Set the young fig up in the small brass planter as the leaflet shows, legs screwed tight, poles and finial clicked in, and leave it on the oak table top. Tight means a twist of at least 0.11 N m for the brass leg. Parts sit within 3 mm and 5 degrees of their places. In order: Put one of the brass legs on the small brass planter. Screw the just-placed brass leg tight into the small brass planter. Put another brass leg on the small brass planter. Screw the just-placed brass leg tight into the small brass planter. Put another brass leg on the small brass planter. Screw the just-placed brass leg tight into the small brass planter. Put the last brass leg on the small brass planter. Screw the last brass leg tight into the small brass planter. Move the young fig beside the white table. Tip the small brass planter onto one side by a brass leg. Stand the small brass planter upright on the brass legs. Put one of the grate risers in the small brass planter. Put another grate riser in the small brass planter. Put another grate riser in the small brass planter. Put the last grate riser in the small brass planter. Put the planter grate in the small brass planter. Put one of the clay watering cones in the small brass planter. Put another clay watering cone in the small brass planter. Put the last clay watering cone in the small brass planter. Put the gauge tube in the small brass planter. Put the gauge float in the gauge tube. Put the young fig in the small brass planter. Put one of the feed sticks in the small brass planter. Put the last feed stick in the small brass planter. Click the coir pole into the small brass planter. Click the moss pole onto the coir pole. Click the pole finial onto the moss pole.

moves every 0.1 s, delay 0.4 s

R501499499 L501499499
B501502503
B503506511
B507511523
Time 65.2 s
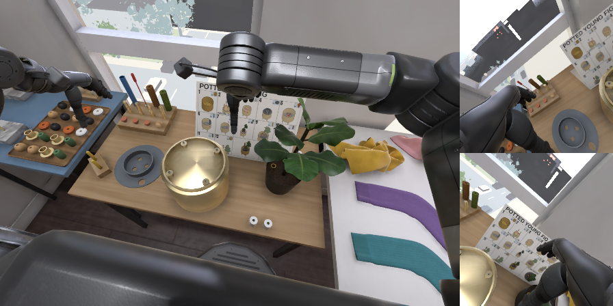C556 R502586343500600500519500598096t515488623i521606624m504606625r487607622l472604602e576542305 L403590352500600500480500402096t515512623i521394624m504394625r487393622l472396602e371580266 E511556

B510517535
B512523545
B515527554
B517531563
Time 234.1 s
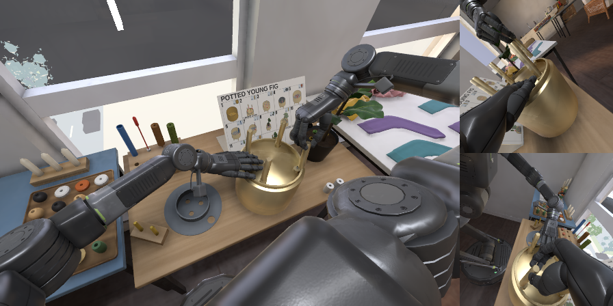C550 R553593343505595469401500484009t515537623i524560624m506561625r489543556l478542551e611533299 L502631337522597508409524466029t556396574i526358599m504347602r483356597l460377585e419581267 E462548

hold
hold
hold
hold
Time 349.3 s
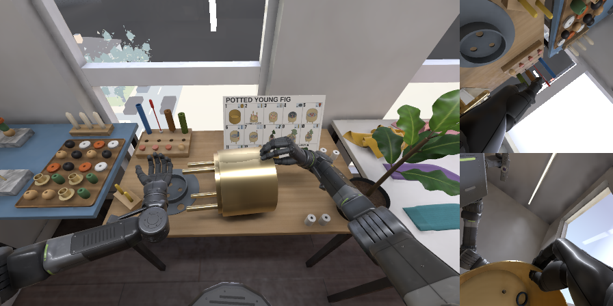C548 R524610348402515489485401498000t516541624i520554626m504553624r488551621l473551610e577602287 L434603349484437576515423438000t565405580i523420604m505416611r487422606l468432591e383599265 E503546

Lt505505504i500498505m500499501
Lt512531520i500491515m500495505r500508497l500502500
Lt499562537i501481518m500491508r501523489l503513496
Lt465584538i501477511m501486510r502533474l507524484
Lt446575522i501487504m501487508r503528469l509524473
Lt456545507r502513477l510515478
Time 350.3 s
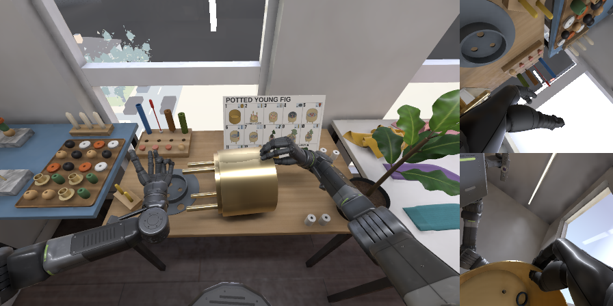C548 R524610348402515489485401498000t516541624i520554626m504553624r488551621l473551610e577602287 L435603349484437576515423438088t532499626i524394624m506398624r489458575l477458569e383599265 E503546

Lr500500499
L501500499501502502500t499492501i500509501m500506500
L501501498502504505500t499488501i500514501m500512500
L501503497504508509500t500486501i500513500m500512500
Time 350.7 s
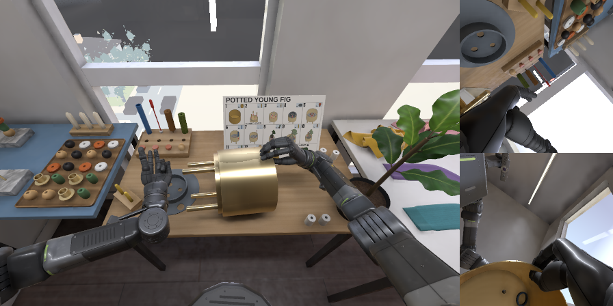C548 R524610348402515489485401498000t516541624i520554626m504553624r488551621l473551610e577602287 L435603349484437576515423438096t518512623i524395624m506394625r490460567l479461560e383599265 E503546

L502505496507512513500t500488500i500511500m500512500
L502506496509516517500t500488500i500512500m500512500
L503507495510519520500t500487500i500512500m500512500
L504507495511520522500t500488500i500512500m500512500
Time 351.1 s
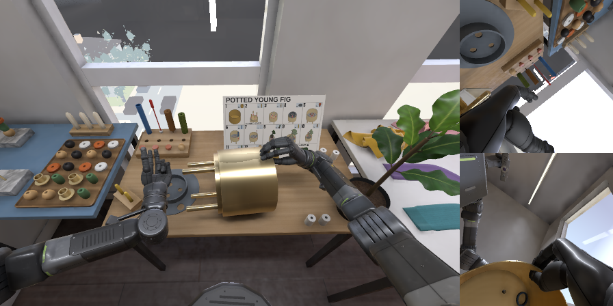C548 R524610348402515489485401498000t516541624i520554626m504553624r488551621l473551610e577602287 L435604349488435575516424437087t515504624i524404626m506400625r490460566l479461560e382598264 E503546

L504508495512522523500t500490500i500511500m500512500
L504507496513523524500t500491500i500505500m500511500e489480504
L504507496513523525500t500498500i500504500m500505500e491480507
Rt503529485i499481491m501495498r501495497 L505506497512522525500t500497500m500503500
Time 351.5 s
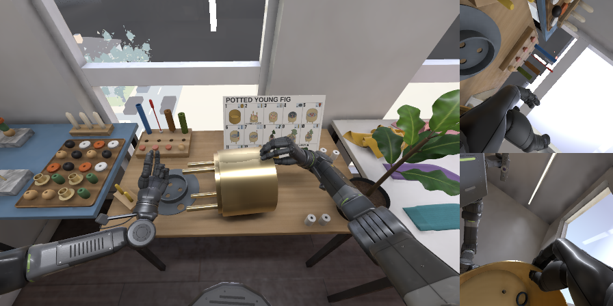C548 R524610348402515489485401498000t516541624i520554625m504553624r488551621l473551610e577602287 L438606347524427564517438423052t515486625i524422625m506418625r490460566l479461560e375591261 E503546

L506506497512522525500t500495499i499504499m500503499r500500499l500500499
L507505497513523525500t500498500i500501500m500501500r500500499l501500500
L507504496513523525500i500499500r501500500
L506503497512522525500r500500501
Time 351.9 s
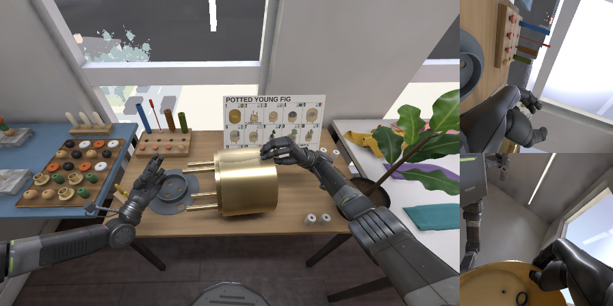C548 R524610348402515489485401498000t516541624i520554625m504553624r488550621l473551610e578602286 L441610344565433536507458409033t515478625i524430625m506429625r490460566l479461560e372583263 E503546

L506502498512522524500
L507501498511519521500
L510502498508515516500
L512502497506511512500
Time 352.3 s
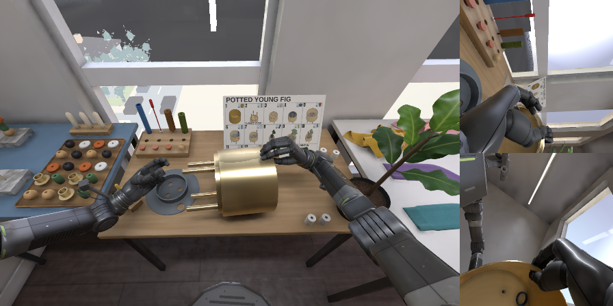C548 R524610348402515489485401498000t516541624i521554626m505553624r488550621l473551610e578602286 L444613341591458501489474404030t515476624i524431625m506431625r490460566l479461560e371577268 E503546

L514501497504507508500
L514500498503504504500
L515499499
L512499500
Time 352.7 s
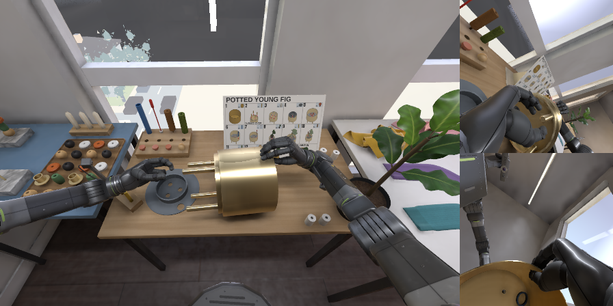C548 R524610348402515489485401498000t516541624i521554626m505553624r488550621l473551610e578602286 L448616340595486473471482406030t515476625i524431625m506431625r490460566l479461560e373573274 E503546

hold
L502499499
hold
hold
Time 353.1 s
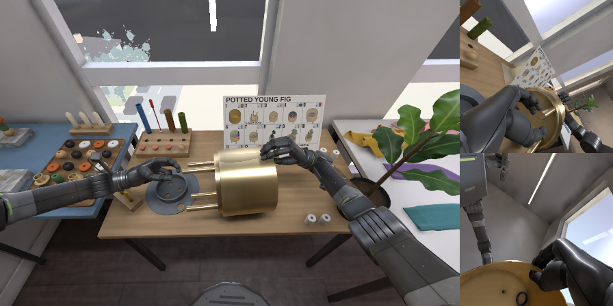C548 R524610348402515489485401498000t516541624i521554626m505553624r488550621l473551610e578602286 L452617339594492468467483407030t515476625i524431625m506431625r490460566l479461560e374573276 E503546

L508498500500500501500t500496500i500502500m500503500
L515498500t500494500i500504500m500505500
L520498500t500494500i500504500
L518499500t500495500i500504500m500505500
L512499500t500495500i500504500m500505500
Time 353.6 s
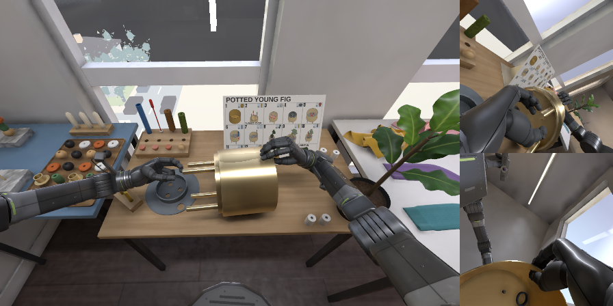C548 R524610348402515489485401498000t516541624i521554626m505553624r488550621l473551610e578602286 L454617339594492468467483407030t515476625i524431625m506431625r490460566l479461560e374573276 E503546

Lt500495500i500504500m501500500
Lt500495498i500502499m500502499r500500499
L502498498500500500500t502482493i499507497m500508496r500500497l500500498
Lt503472488i498513495m499514494l500500497
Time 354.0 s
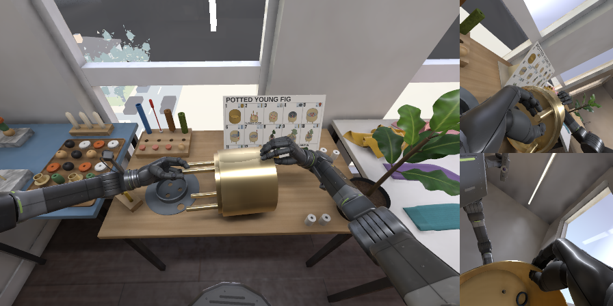C548 R524610348402515489485401498000t516541624i521554626m505553624r488550621l473551610e578602286 L461617340594492468467483407018t515469625i524436625m506436625r490460566l479461560e376574278 E503546

Lt502478491i498510497m500512495r500500497
L501498499500500500500r500500497l501500497
Lt503479492r500500497
Lt503477491i498510497m500513495r500500497l501500498
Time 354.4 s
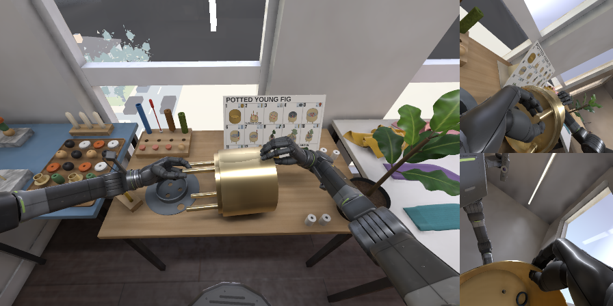C548 R524610348402515489485401498000t516541624i521554626m505553624r488550621l473551610e578602286 L462617340595493468467483407014t515466624i524438624m506437625r490460565l479461559e376574278 E503546

Lt503474489i498512496m499514494r500500497l500500498
Lt503471487i498514495m499516493l500500498
Lt503473488i498513495m500515493r500499497l500500498
Lt503479492i498509497m500512495l500499498
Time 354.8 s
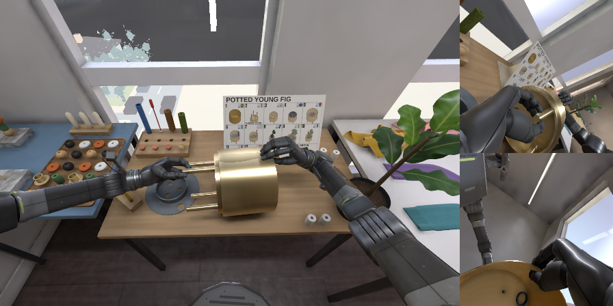C548 R524610348402515489485401498000t516541624i521554626m505553624r488550621l473551610e578602286 L462617340595493469468482407013t515466624i524438625m506437625r490460561l479461555e376574278 E503546

L502498498
L502497498t503476490i498510497m500513494r499499499l500499499
Lt504477491m500512495l500499499
Lt504474489i498511496m500514494r500498499
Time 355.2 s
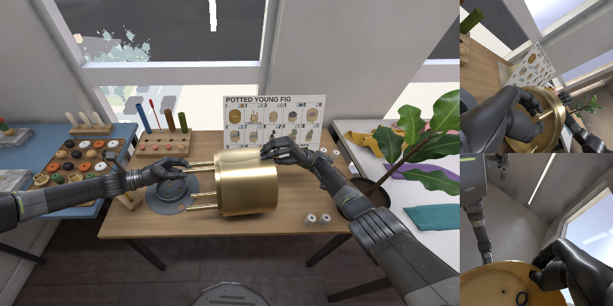C548 R524610348402515489485401498000t516541624i521554626m505553624r488550621l473551610e578602286 L462617340595493469468482407013t515466624i524439624m506437625r490460558l479460553e376574278 E503546

Lt504471487i498513495m500516493
Lt505470486i498514495m500516492
L502498498503501500500
L502497498509501500500
L502497499513501501500
L502497499514501501500
L502497499514501501500e503502503
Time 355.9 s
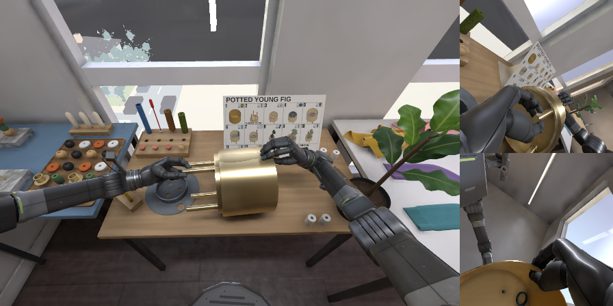C548 R524610348402515489485401498000t516541624i521554626m505553624r488550621l473551610e578602286 L462616340595493469468483407012t514465624i524439624m505437625r490457556l478459551e375574277 E503546

L501497499515501501500
L501497499515501502500
L502497499515501502500t501471487m501514493
L501497498513501501500
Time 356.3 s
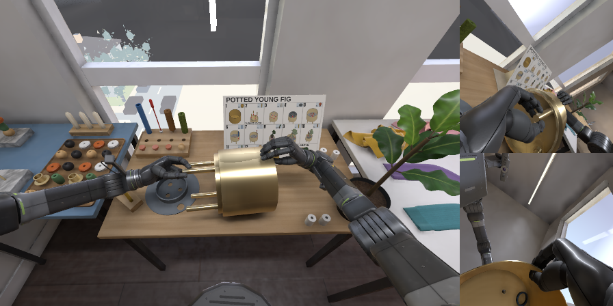C548 R524610348402515489485401498000t516541624i521554626m505553624r488550621l473551610e578602286 L462617340595500469469499405012t517465624i524438625m504438624r490457556l478459551e376576277 E503546

L501497498509501500500t499472487i497515494
L502497499506501500500
L502497499506501500500t497473487
L501499499499500500500
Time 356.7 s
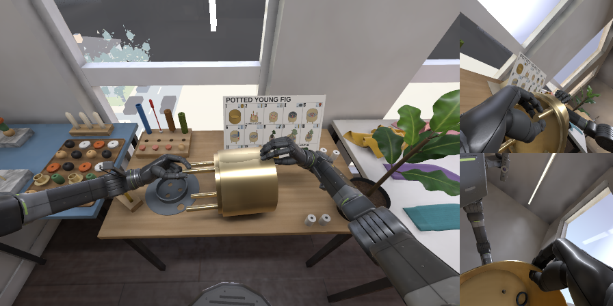C548 R524610348402515489485401498000t516541624i521554626m505553624r488550621l473551610e578602286 L462617340595508469468515406011t519465623i525438625m504440624r490457556l478459551e376577277 E503546

Lt495472487
hold
hold
hold
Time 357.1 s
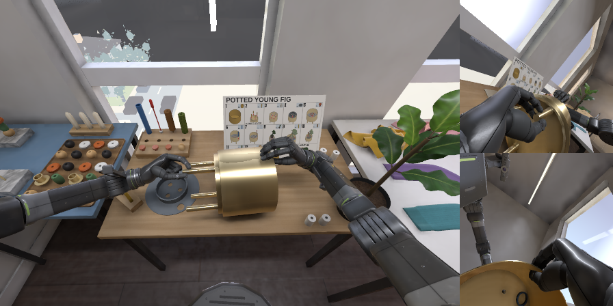C548 R524610348402515489485401498000t516541624i521554626m505553624r488550621l473551610e578602286 L462617340595512470468525409010t520464623i525438624m504440624r490457556l478459551e377578277 E503546

L501498499503501500500t494473487
L501498499506501500500
L501498499507501500500
L501498498506501501500
L500498498505500501500t493473487
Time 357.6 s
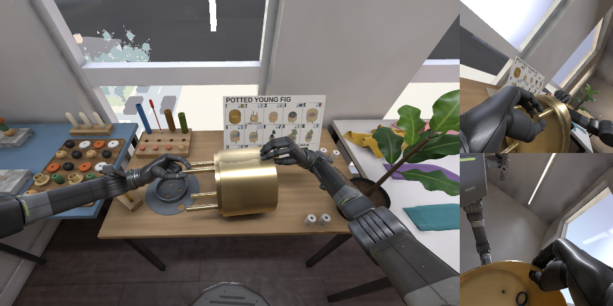C548 R524610348402515489485401498000t516541624i521554626m505553624r488550621l473551610e578602286 L462617340595511471469522408010t520464623i525438624m505440625r490457556l478459551e376578277 E503546

hold
R501499499 L501499499502501500500
L501498499502501500500t492473487
L501498499503501500500
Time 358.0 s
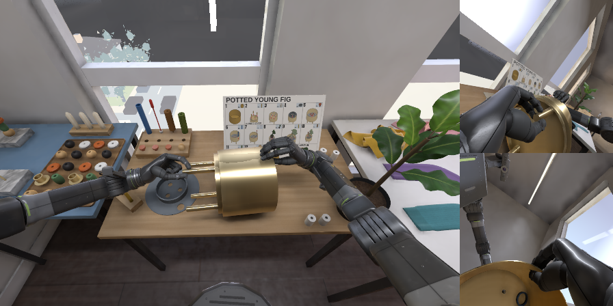C548 R524610348402515489485401498000t516541624i521554626m505553624r488550621l473551610e578602286 L462617340595515471468529410010t519464623i524437624m505441624r490457556l478459551e376578276 E503546

hold
hold
L500498499t497480492i497512496m501509495
L499498499t497493498i499504499m501503499
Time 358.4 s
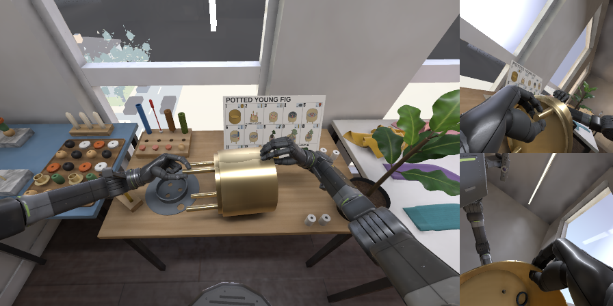C548 R524610348402515489485401498000t516541624i521554626m505553624r488551621l473551610e578602286 L462617340595516472469531410010t519464623i524437624m505441624r490457556l478459551e377579276 E503546

Lt500501500i501500500m500499500
L498498499i501499500
L493498498t500501500i500499500m500498500
L486498497t500502500i499498500m500497500
R502497499500500499500 L477497497t499507500i500495500m500494500r500501501l500501501
R503495500500500498500 L470496496t498513500i500488500m501487499r500503503l501502503
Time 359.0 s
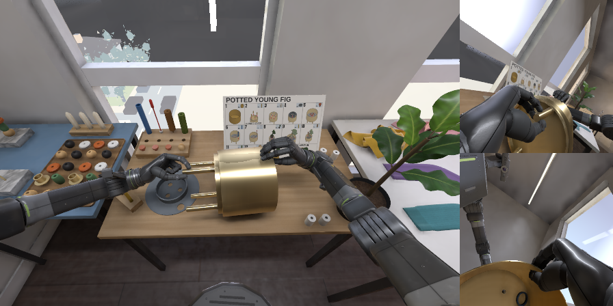C548 R524610348402515489485401498000t516541624i521554626m505553624r488551621l473551610e578602286 L462617340595516472468532411013t519466624i525436625m505440625r490457556l478459551e377579276 E503546

R505492501501500495500 L467491495t497514500i500488500m501486500r500502506l500502505
R508488501501500493500 L468487496501500500500m501491500
R510484502502500491500t504531484i498483492m499496498r500497498 L481487504502497501500i499499501r500500503l500500502
R511480502502500490500 L495490514504493503500r500500502l501500502
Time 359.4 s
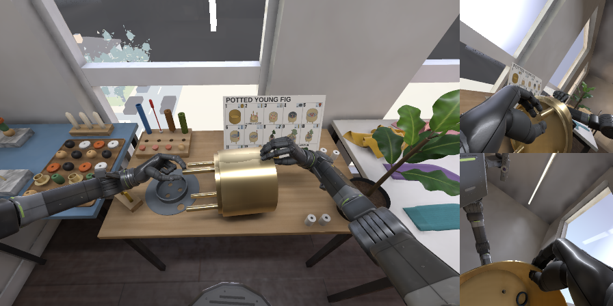C548 R524610348402516489484401498000t516541624i521553625m505553624r488550621l473551610e579602286 L454616339595516472468532411023t518471624i525431625m504434625r490458557l478459551e374576274 E503546

R509478501502501489500i496486494m500497499r500498499 L503488528506488506500t499501500r500500502
R508474500501501488500i493490495m500498499 L504485539508483509500r500500502l500500502
R506468500502502487500i495488495 L502480545509479512500m501500501r500500502l500500502
R506464499502503486500i499486494 L499478545508478514500r500500502
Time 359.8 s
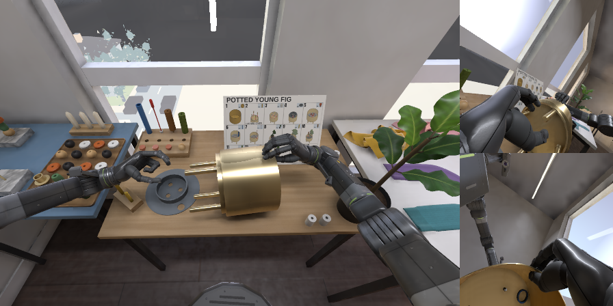C548 R526608349404526489475403498000t516539624i523552625m504552624r488549620l473551610e583600285 L444613339595517474469533411045t516482624i524421625m506423625r490460562l478461556e371573270 E503546

R507462499502503483500 L494475546506476516500l500500501
R510462500502503482500i496487494m501499500 L491475544504475519500
R512466503502503484500i493489495 L488475537501476522500
R513473504502502486500 L486476530498478524500
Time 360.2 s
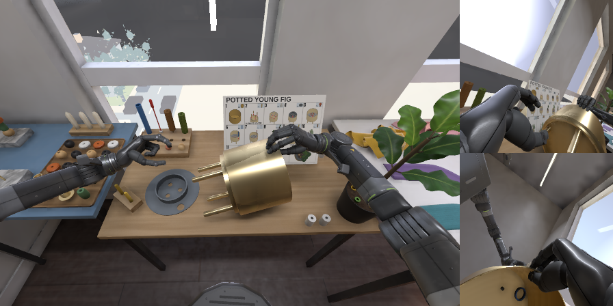C548 R528600349411545491455411497000t516538624i522551625m503552624r488549620l473551610e595594282 L444607358595532502488541410046t515483624i524423626m506422625r490460565l479461559e371570271 E503546

R510479503501502488500t503534483i497487494m500497499 L486478519495482523500
R505483502501501491500i500486493 L488483506494488520500e499456508
R502487501501500493500i501485493m500498499 L488488496492492518500e499464503
R499488500501500493500i499486493m500499499 L489490493491494517500e501474503
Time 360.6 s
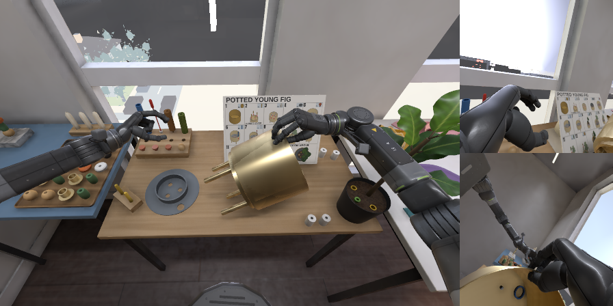C548 R532590350425566496435424497000t516538624i521551625m504552624r488550620l473551610e603583283 L439598376577556532506544410046t515483624i524423626m507422626r490460566l478461559e369563273 E503546

R498488500501500492500i495488494r500501501 L489489487490495519500e500478500
R495487501501500491500i496485493m500495497e498489505 L488486474485498525500e500473497
R490489501501500489500t503534483e495488511 L486486460480501529500
R479492499500500489500i500485493r501497499e493487512 L487485453479504528500
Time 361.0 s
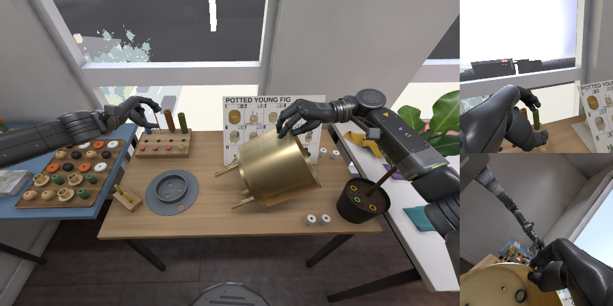C548 R533586351434575497425433497000t517538625i523551625m504551624r488548619l473551610e605578285 L433593379552578536509537407046t515483624i524423626m507422626r490460566l478461559e369547274 E503546

R470493498501500489500i502484492e490486514 L489487456481506523500
R461495496501500488500m501496498r500498499e486487516 L492491467486505516500
R456499496501500487500t501534483i497485493e481487519 L495494480492504509500
R454504496500500486500e477486521 L498497492496502504500
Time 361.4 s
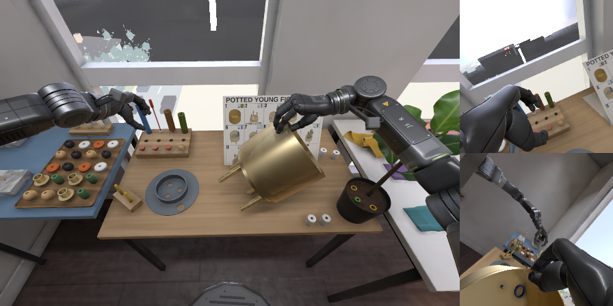C548 R531585352442582497418442497000t515538625i517550624m503551624r488550621l473551610e604575287 L427590369524595521503521402046t515483624i524423626m507423626r490460566l478461559e368539272 E503546

R455507496500500485500e474485521 L500498498
R456510496500499484500e470484521
R457513496500499484500e466485520
R459516496500500484500e464486518
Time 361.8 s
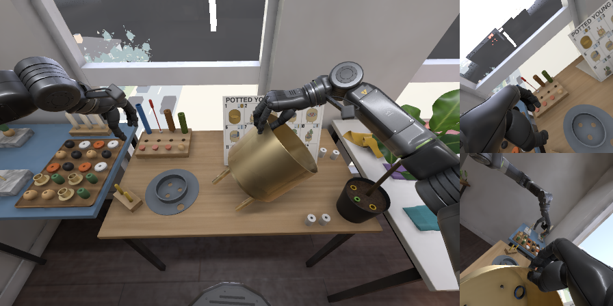C548 R516583352456590498410456496000t518538625i523550625m504551623r488549620l473551610e598570294 L423586355501600500494500400046t515483624i524423626m507423626r490460566l478461559e368535271 E503546

R459520496501500484500t501531484r501497499e460487517
R461523497501500484500e458489514
R463526497500500485500e455491512
R468527497500500485500
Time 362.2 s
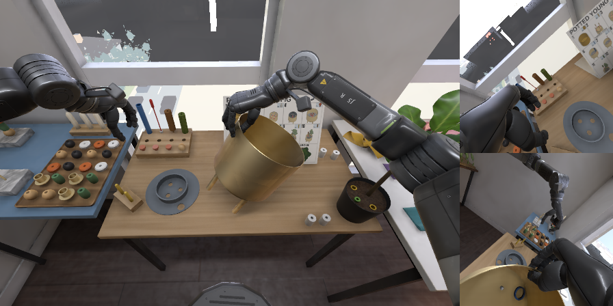C548 R498585351476597498403475495000t518539624i524551625m504552624r488549620l473551610e586563303 L423586355500600499493499400046t515483624i524423626m507423626r490460566l478461559e369534272 E503546

R473527498501500486500
R480526498500501488500
R487522499500501491500t499530485i495483491r500496498
R495518500500501493500
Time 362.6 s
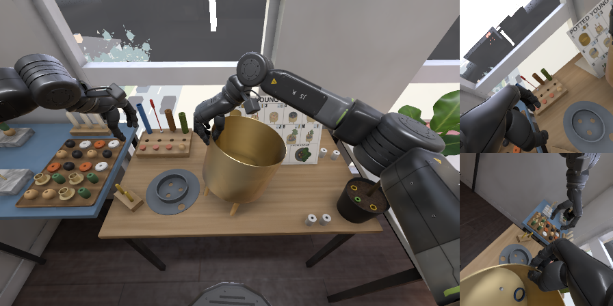C548 R478593350498600499400498494000t518540624i524552626m504552624r488550621l473551610e564556311 L423586355500600499493499400046t515483624i524423626m507423626r490460566l478461559e370534272 E503546

R501513501e489499500
R503507500500500498500e494498500
Re497500500
hold
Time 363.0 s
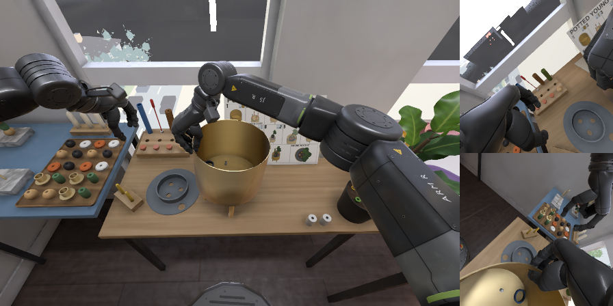C548 R468600349513599500401513494000t518540624i525552625m504552624r488549620l473551610e551554312 L424586355500600499493499400046t515483624i524423626m507423626r490460566l478461559e370534272 E503546

hold
hold
hold
R504507500t498519492i495489495m500498499r500499500
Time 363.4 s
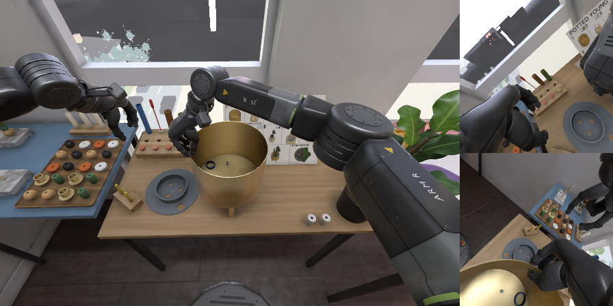C548 R467602349515599501401515495000t519540624i526552625m504552624r488548620l473551610e549553312 L423586355500600499493499400046t515483624i524423626m507423626r490460566l478461559e369534272 E503546

Rt499503499i499498500m500499500r500499500
R504507500t500499500i501501500m500501500r500501500l500501500
Rt500499500i501501500m500502500r500502500l500502500
Rt500499500i501502499m500502500r500503500l500503500
R503500499t500498500m500503500r500503500l500503500
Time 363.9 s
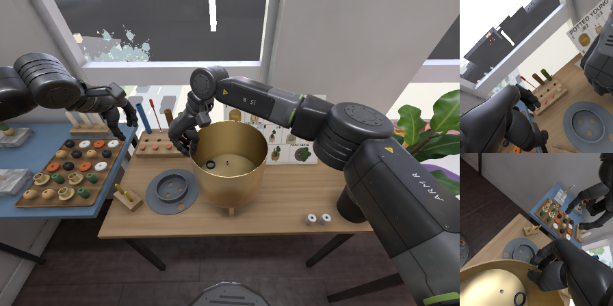C548 R467602349515599501401515495000t519539624i525552625m504551623r488548620l473551610e549553312 L423586355500600499493499400046t515483624i524423626m507423626r490460566l478461559e369534272 E503546

R503492498t499493500i499509500m500509501r500511501l499510500
R502483498t498488500i498514500m500515501r500516501l500517500e500487500
R502474499t497484500i497518500m500514501r500519501l500520500e498476501
R503468499500500501500t498486500i496513500m500513501l500515500
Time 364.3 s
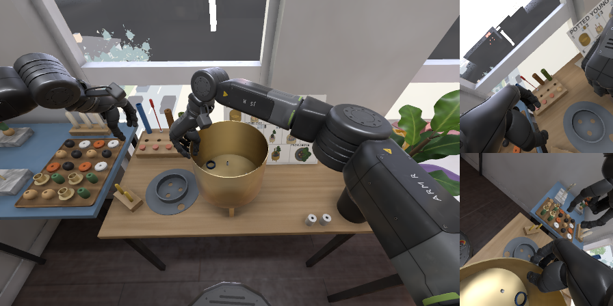C548 R468603349516599500401516495003t519537624i527556625m504555624r488551620l473554610e549554311 L423586355500600499493499400046t515483624i524423626m507423626r490460566l478461559e369534271 E503546

R514466496499500504500t498492500r500510501l500509499
R528468492499500507500i498502500m500505500
R543475489499500509500r500504500
R547482486499500510500i499500500
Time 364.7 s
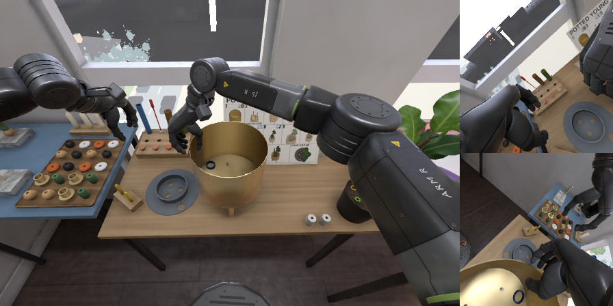C548 R468596349515599500401515495033t516523625i524573625m504570625r487569621l473573610e550549312 L423586355500600499493499400046t515483624i524423626m507423626r490460566l478461559e369534271 E503546

R537491488499500507500
R523496492
R509500496500500501500
hold
